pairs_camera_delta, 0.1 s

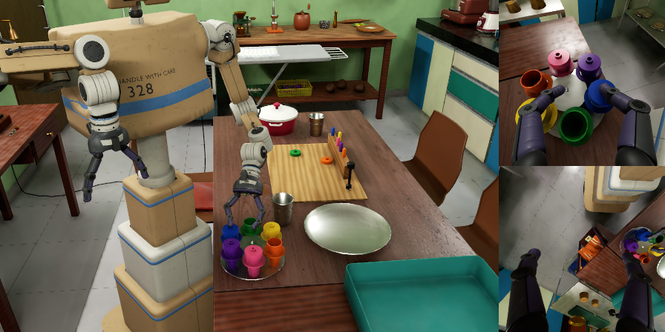R -311 43 1027, 2 88 48, 74 -34 59, 126, tips 0 -74 146, 0 74 147. L -20 172 1303, -15 91 -38, -98 -8 19, 53, tips 0 35 146, 0 -35 146. Base. Camera 882, -2 -88 -48

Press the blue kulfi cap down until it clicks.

R: position x=-1 y=+0 z=+0 | L: position x=-1 y=+7 z=+5 grip=+1 thumb thumb_x=+0 thumb_y=+0 thumb_z=+0 index index_x=+0 index_y=+0 index_z=+0
